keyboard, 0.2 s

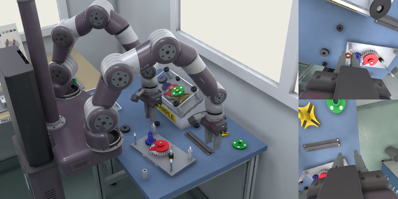R 199 911 1104, 0 100 0, 52 0 -86, 37. L -33 894 1271, -1 100 0, 61 0 -79, 19. Base. Camera 998, -2 54 84, 100 4 0

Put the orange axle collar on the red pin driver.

L> d14 r1 s46 q1 x5
